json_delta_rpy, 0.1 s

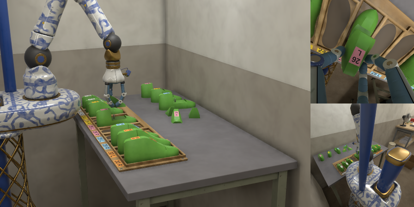R 338 -165 960, -2 -3 -100, 2 -100 3, 32, tips 0 -46 148, 9 9 146, -10 8 147. Base. Camera -111 -1886 1456, 33 90 -27, 94 -35 -2

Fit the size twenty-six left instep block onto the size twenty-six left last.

{"arm": {"position": {"x": 1.3, "y": 1.0, "z": -8.0}, "rotation": {"roll": -0.1, "pitch": -0.5, "yaw": 0.0}, "grip": 0.12}}
